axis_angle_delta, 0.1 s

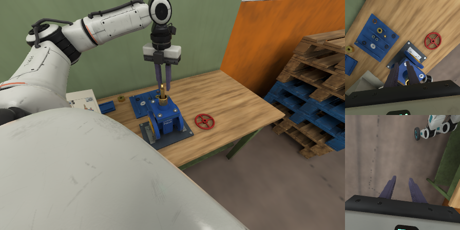R 382 -588 1128, 0 0 -100, 40 92 0, 45. L 442 362 1024, 0 0 -100, 40 -92 0, 26. Base. Head 40 49. Camera 130 50 1331, 50 43 -75, 64 -76 0

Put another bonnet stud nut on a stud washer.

right position: 0.0 0.0 0.0
left position: 0.6 2.4 -0.9; rotation: 0.02 0.02 1.00 9.3
base: 0.0 0.0 0.0
